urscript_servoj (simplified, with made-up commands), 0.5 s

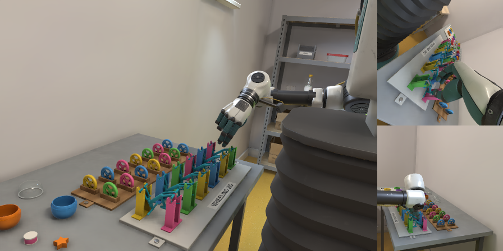R joints -9 52 97 -84 67 71, 358 -270 89, 38 11 -92, -10 99 8, 21, tips 15 29 125, 23 65 125, 6 65 126, -10 40 66, -22 39 59. Torso joints 370. Base. Camera 103 555 359, 41 -87 -26, -89 -44 10
servoj([-0.1635, 0.9077, 1.6992, -1.4588, 1.1755, 1.2448])
rq_move(199)
set_thumb([0.015, 0.029, 0.125])
set_index([0.023, 0.065, 0.125])
set_middle([0.006, 0.065, 0.126])
set_ring([-0.010, 0.040, 0.066])
set_little([-0.022, 0.039, 0.059])
set_torso([0.370])
set_base([0.000, 0.000, 0.0000])

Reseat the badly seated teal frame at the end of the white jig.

servoj([-0.1738, 1.0518, 1.7950, -1.3544, 1.1273, 1.3355])
set_middle([0.007, 0.065, 0.126])
set_little([-0.021, 0.039, 0.059])
set_base([0.000, 0.000, -0.0001])
